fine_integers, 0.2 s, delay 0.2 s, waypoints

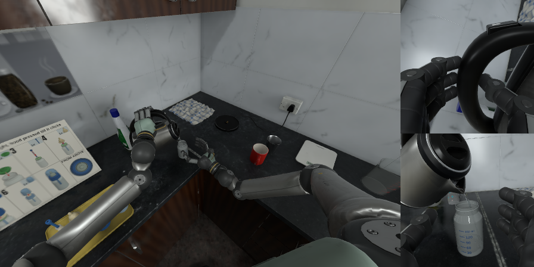R 653 -132 115, 86 49 12, 49 -87 0, 79, tips 0 -49 145, 23 48 147, 0 48 147, -23 48 147. L 733 34 302, 99 -11 -2, -5 -28 -96, 24, tips 0 23 145, 23 -15 146, 0 -18 146, -23 -17 146. Base. Head -17 42. Camera 137 -25 692, 71 -22 -67, -29 -96 0
65346,-13201,11484,-17990,-4712,-20349,7933,0,-4909,14509,2303,4781,14662,0,4794,14675,-2303,4766,14674,73269,3444,30224,-13989,11677,-14868,2370,0,2297,14470,2303,-1501,14602,0,-1844,14581,-2303,-1746,14618,0,0,0,-2951,7339

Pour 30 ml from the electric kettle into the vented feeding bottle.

65252,-13181,11552,-18099,-4751,-20279,8047,0,-4965,14538,2303,4762,14659,0,4787,14672,-2303,4708,14663,73426,4651,30424,-14867,11141,-15566,965,0,-1217,12573,2303,-122,14024,0,-151,13883,-2303,-118,14004,-39,29,-1,-2930,7327
